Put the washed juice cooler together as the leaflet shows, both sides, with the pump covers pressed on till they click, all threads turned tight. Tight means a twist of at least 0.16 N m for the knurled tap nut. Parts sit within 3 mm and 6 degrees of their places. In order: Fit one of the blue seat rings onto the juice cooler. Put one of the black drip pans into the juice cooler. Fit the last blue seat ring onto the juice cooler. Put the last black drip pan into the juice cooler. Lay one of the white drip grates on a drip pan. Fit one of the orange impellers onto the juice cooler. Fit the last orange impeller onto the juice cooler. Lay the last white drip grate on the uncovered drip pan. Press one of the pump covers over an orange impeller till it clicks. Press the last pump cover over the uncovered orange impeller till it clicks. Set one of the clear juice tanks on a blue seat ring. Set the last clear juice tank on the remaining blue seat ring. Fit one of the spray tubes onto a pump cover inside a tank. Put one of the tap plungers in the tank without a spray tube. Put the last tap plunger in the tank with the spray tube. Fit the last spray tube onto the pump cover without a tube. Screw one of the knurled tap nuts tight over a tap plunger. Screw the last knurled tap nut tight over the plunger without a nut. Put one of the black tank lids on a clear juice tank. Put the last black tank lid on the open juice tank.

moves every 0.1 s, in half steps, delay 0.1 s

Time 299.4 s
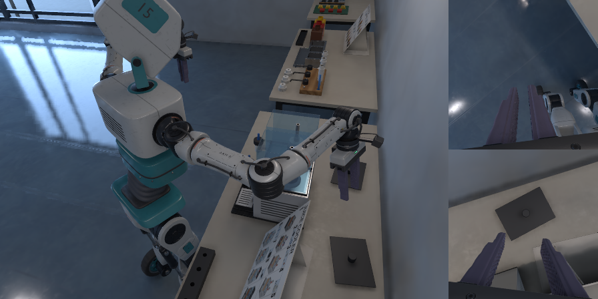C539 R587698426517597482429499429056e515644396 L436680608500600499566499425016e363630610

R522600467497506495500
R518604475497508495500e506504507 Le502500499
R518606481497508495500
R518604483497508495500
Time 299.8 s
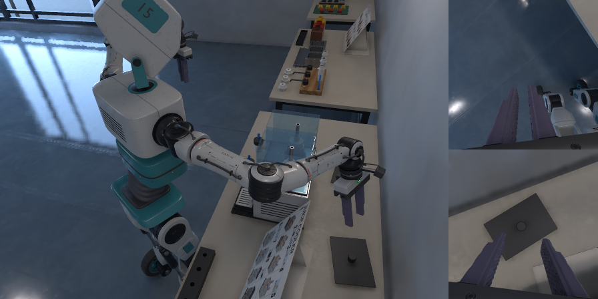C539 R592721418518596478425499434056e515646396 L436680608500600499566500425016e363630610

R516606481497508495500
R516602483497506495500
R516596483497506497500
R510576489
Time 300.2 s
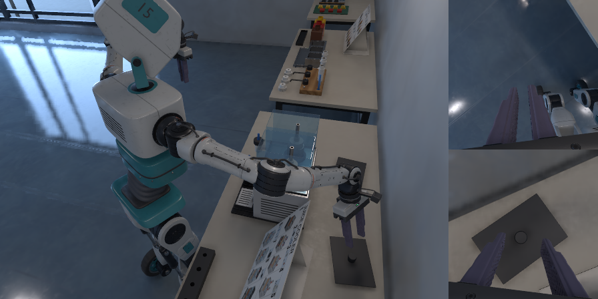C539 R596744414520595474421500438056e520649402 L436680608500600500566500425016e363630611

R505552497499502498500
R502526501
hold
hold
